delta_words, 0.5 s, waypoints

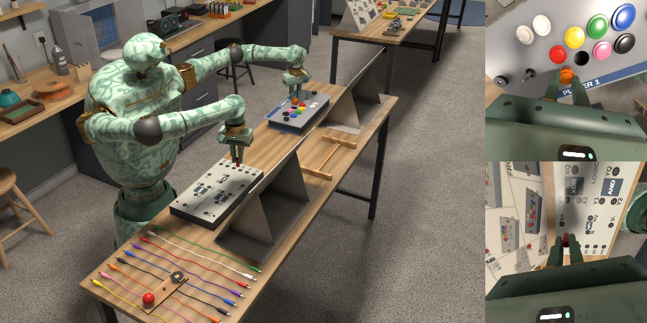R -61 878 1309, 0 100 1, -96 0 29, 13. L 202 945 1918, -1 100 1, -93 -1 -37, 23. Base. Camera 1035, -3 56 83, 100 5 0

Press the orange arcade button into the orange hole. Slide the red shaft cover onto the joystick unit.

R right 0 close 12 L down 23 tipaway 0 close 23 B500499500
